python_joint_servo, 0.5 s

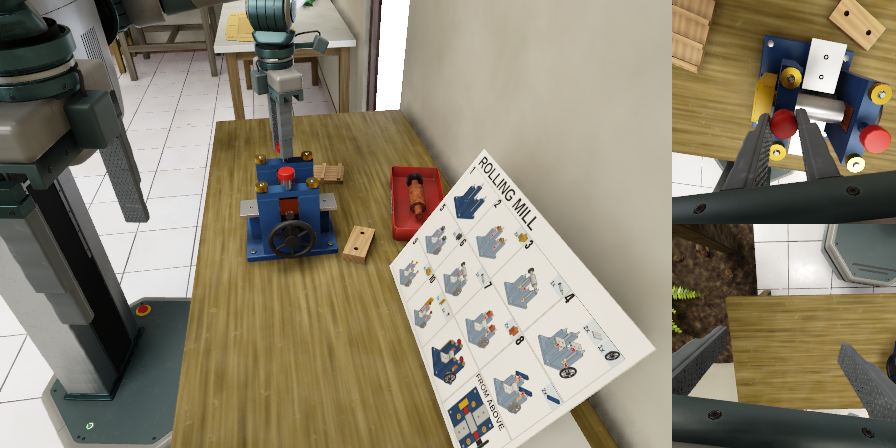R joints 12 110 6 125 -63 93 -146, 368 -477 1139, 0 0 -100, 0 100 0, 128. L joints 98 19 -92 117 97 -87 -54, 472 4 994, 0 -1 -100, 47 -88 0, 29. Torso joints 696. Base. Camera 593 -789 1424, -1 79 -62, 100 2 0
right.servo_j([0.203, 1.924, 0.108, 2.175, -1.105, 1.624, -2.543])
right.gripper.move(0.128)
left.servo_j([1.710, 0.326, -1.609, 2.039, 1.691, -1.510, -0.943])
left.gripper.move(0.029)
torso.move(0.696)
base.move(0.000, 0.000, 0.000)

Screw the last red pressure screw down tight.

right.servo_j([0.202, 1.926, 0.110, 2.173, -1.103, 1.624, -2.544])
left.servo_j([1.674, 0.324, -1.565, 2.032, 1.678, -1.562, -2.180])
left.gripper.move(0.024)
